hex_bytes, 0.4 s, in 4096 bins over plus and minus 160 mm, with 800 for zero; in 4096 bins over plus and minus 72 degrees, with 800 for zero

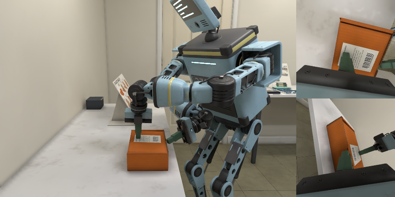R 92 396 886, -82 29 -48, -34 -94 2, 0. L -45 374 892, -3 99 16, 100 4 0, 0. Base. Camera 1223, 0 23 97, 100 1 0

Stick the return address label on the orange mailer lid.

800800800800800800FFF7FAAD57EE800800800FF2800800800
